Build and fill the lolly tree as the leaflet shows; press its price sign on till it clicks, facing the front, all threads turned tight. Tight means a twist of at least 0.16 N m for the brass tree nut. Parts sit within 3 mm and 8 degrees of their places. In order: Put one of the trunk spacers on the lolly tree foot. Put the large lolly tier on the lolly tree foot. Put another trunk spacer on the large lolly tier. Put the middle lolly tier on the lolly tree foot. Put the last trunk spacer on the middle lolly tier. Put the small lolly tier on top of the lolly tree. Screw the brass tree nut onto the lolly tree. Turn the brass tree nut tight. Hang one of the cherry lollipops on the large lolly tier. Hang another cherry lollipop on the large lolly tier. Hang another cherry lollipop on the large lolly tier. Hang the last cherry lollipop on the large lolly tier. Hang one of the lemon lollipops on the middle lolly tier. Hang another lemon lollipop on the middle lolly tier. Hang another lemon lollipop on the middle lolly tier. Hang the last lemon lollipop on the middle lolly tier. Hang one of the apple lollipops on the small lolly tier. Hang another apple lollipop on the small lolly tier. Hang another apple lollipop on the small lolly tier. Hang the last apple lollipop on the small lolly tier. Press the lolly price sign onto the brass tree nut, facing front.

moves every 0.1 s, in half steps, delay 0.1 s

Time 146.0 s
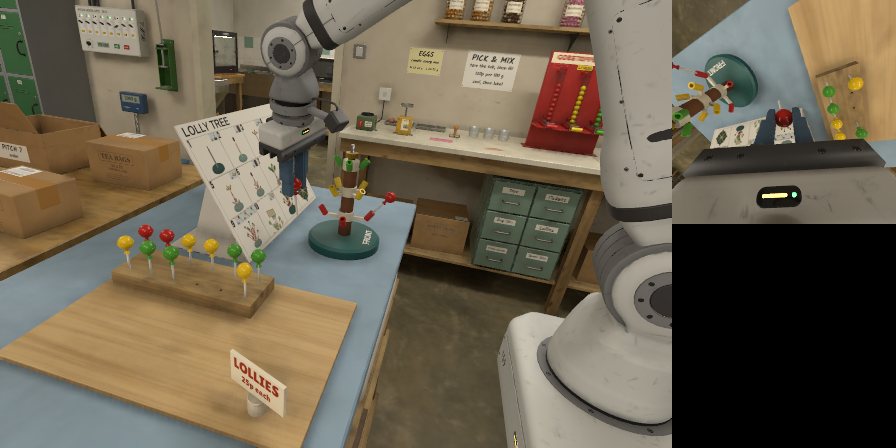C524 R490558410503597524445522419023e561458359

R565522553519480488500
R554526550518482487500
R539526543512486490500
R526526533510490491500
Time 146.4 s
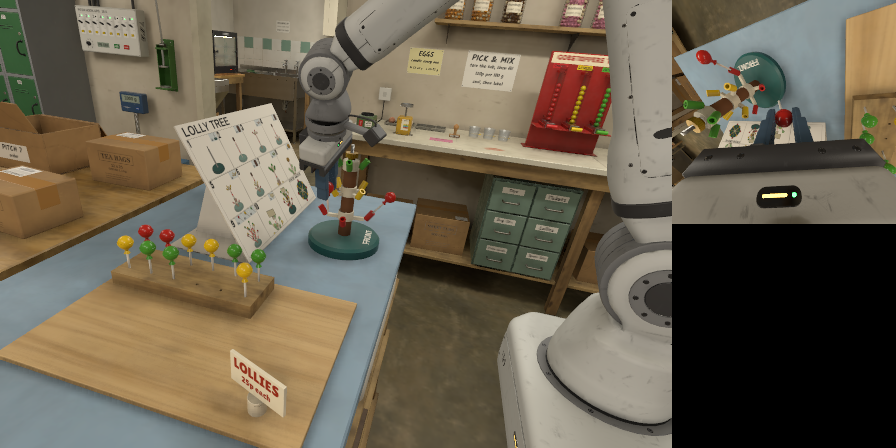C524 R504563422508592538461538416023e565457361

R515518523507492494500
R508514514
R502506507503498499500
hold
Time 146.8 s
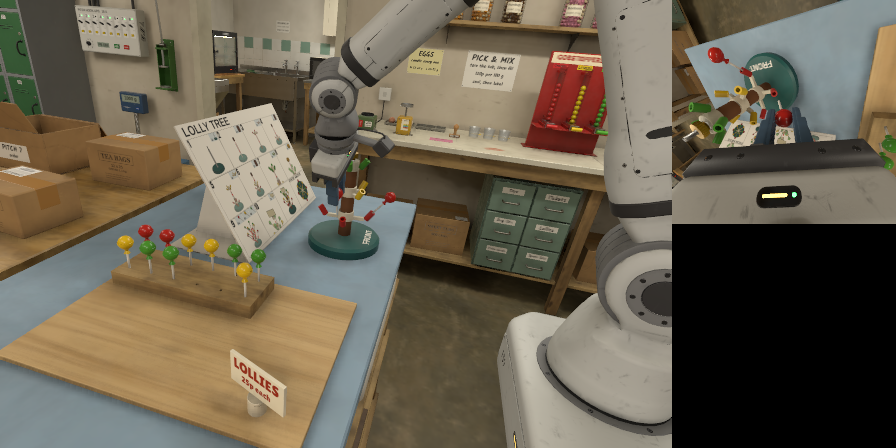C524 R507566426509590542467542416023e564457362

hold
hold
hold
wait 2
R507502503
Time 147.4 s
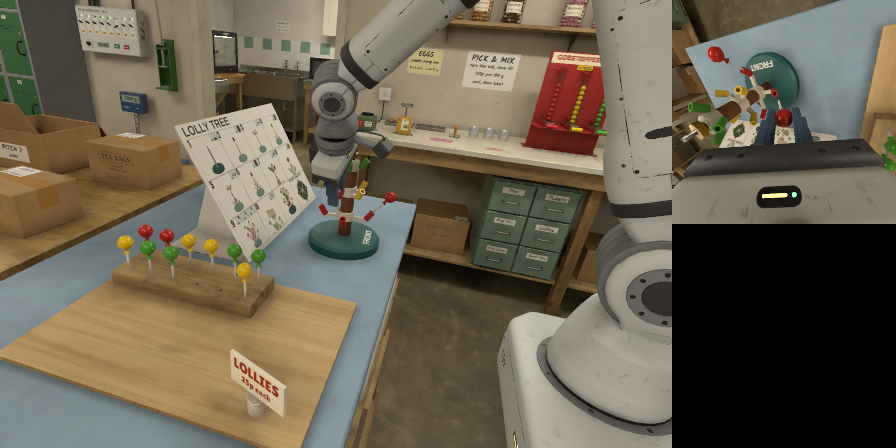C524 R507566426509590543467543416023e564457362

R513508505
R516512508503500499500
R515516510
R510518512
